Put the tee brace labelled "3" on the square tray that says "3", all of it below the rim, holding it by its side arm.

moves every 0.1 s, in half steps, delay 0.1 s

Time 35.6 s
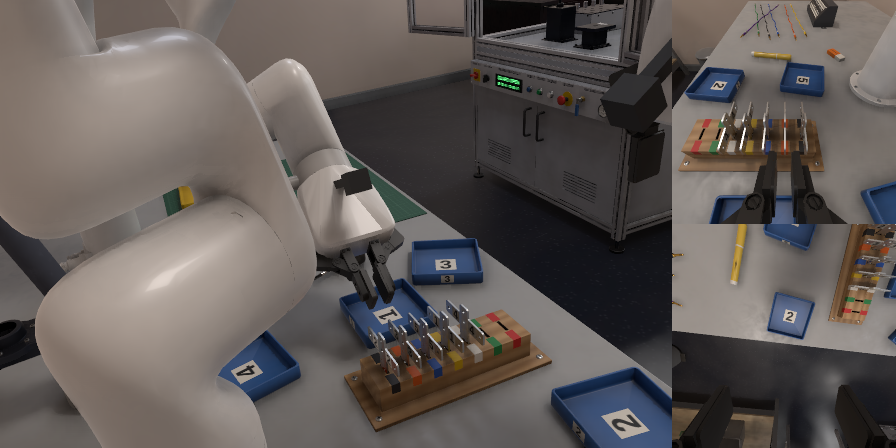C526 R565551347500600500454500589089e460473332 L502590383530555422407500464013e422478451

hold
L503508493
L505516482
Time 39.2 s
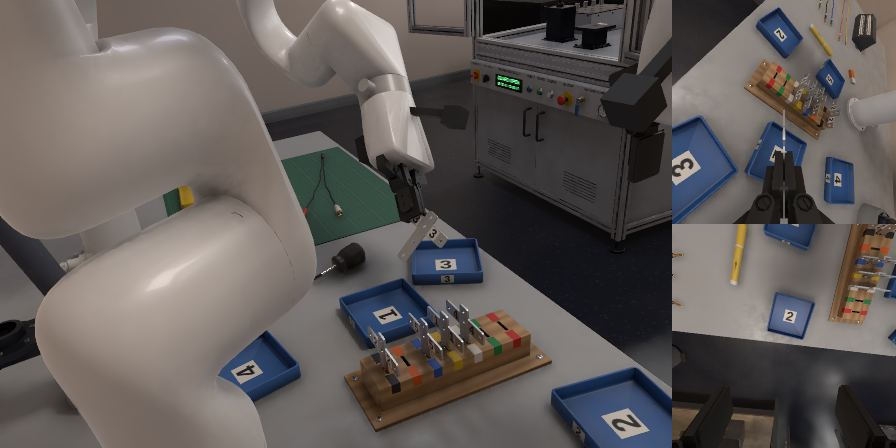C526 R565551347500600500454500589089e460473332 L517581416507568427446441440001e424478459

L550540560499478549500
L540548547499478549500
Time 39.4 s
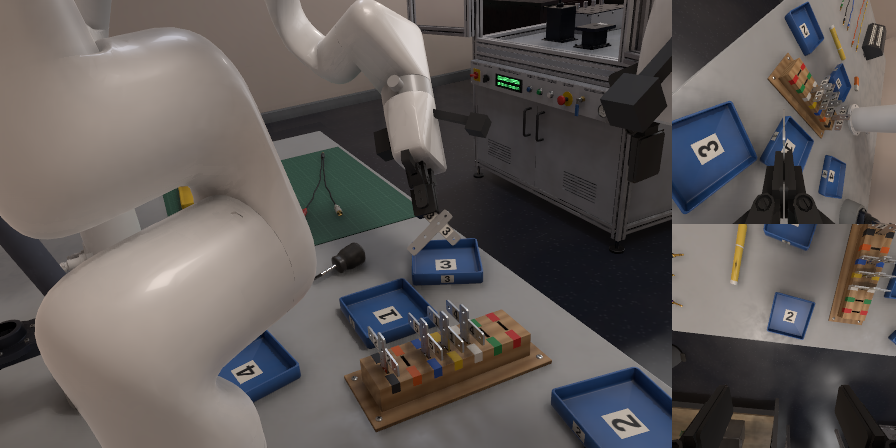C526 R565551347500600500454500589089e460473332 L524585424498569428466431435001e435485462

L528548532499482542500e564556505
L517542517499486532500
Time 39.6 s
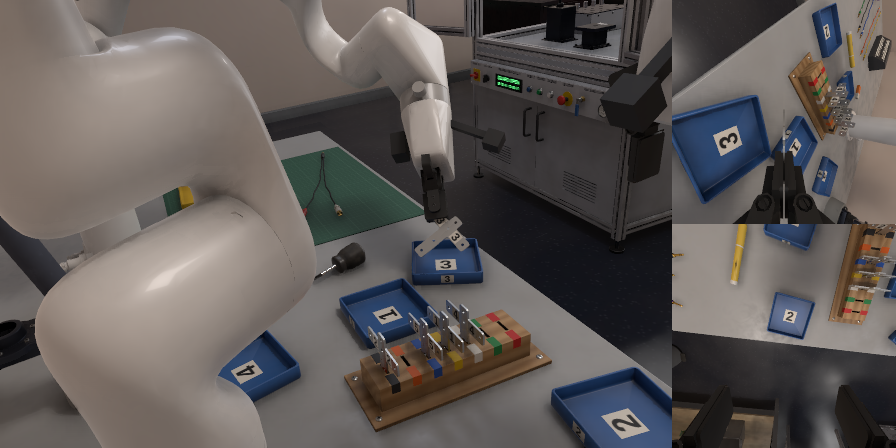C526 R565551347500600500454500589089e460473332 L527591428492568427483427434001e442491463

L509528505499492519500
L504514501
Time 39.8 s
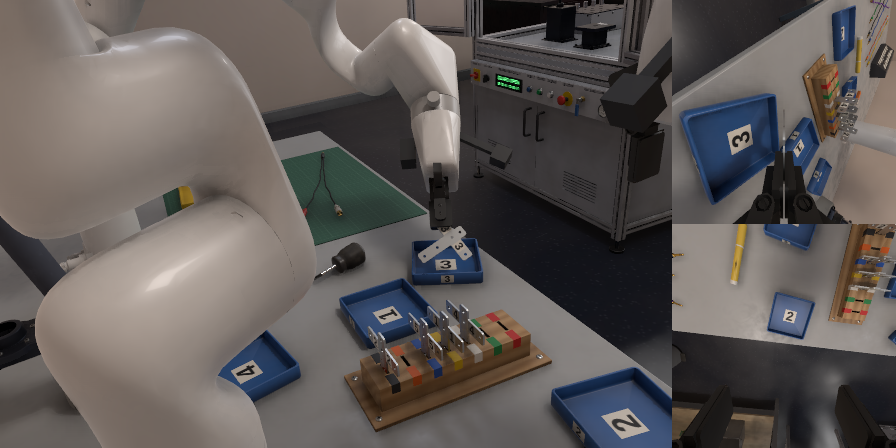C526 R565551347500600500454500589089e460473332 L528594429489567427491426434001e445495463

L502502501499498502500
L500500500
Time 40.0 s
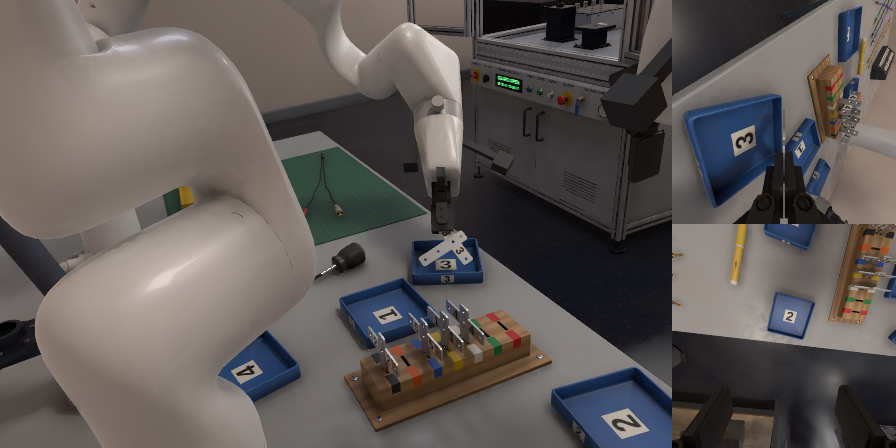C526 R565551347500600500454500589089e460473332 L528594429489567427491426434001e446495463

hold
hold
